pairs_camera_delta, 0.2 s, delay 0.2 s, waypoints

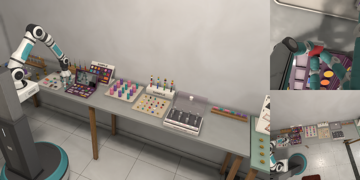R -672 -68 2177, -4 84 55, 92 -19 36, 19, tips 0 -17 147, 100 -32 140, 10 14 147, -11 14 147, -94 -30 143. Base. Camera 1219, 4 -84 -55

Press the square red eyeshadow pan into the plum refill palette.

position x=+109 y=+25 z=-30 rotation rx=-0.1 ry=-0.3 rz=-0.3 grip=-15 thumb thumb_x=+0 thumb_y=+9 thumb_z=-4 index index_x=+0 index_y=+0 index_z=+1 middle middle_x=-5 middle_y=-7 middle_z=-4 ring ring_x=+5 ring_y=-6 ring_z=-3 little little_x=+5 little_y=+2 little_z=+2 | base forward=+0 left=+1 turn_left=+0.0
